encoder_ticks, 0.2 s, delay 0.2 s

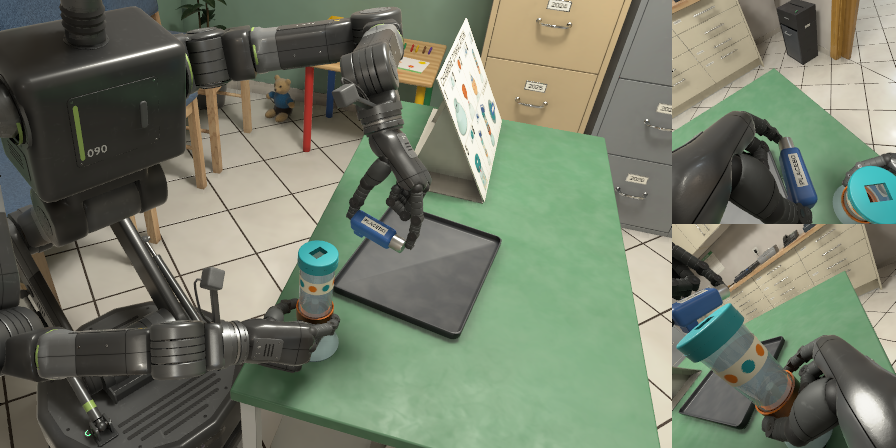R joints 47 16 -35 87 -97 51 -150, 543 66 76, -33 88 -34, 94 35 0, 35, tips 15 13 125, 15 79 125, 6 45 63, -10 42 56, -22 41 51. L joints 115 49 -91 102 78 -71 79, 574 167 212, 0 -36 -93, -96 -25 10, 57, tips 15 2 125, 15 -95 126, 6 -45 63, -10 -43 56, -22 -42 51. Torso joints 185. Base. Camera 986 -378 729, -54 58 -61, 70 71 6
2582,2230,1652,3033,948,2629,339,35,15,13,125,15,79,125,6,45,63,-10,42,56,-22,41,51,3360,2601,1015,3211,2940,1237,2945,57,15,2,125,15,-95,126,6,-45,63,-10,-43,56,-22,-42,51,185,0,0,2048

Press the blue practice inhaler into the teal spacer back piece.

2581,2229,1651,3032,946,2629,338,20,15,37,121,18,56,121,6,45,63,-10,42,56,-21,41,52,3318,2640,1079,3249,2974,1394,2958,42,15,-21,125,16,-72,126,6,-45,63,-10,-43,55,-22,-42,51,185,0,0,2048
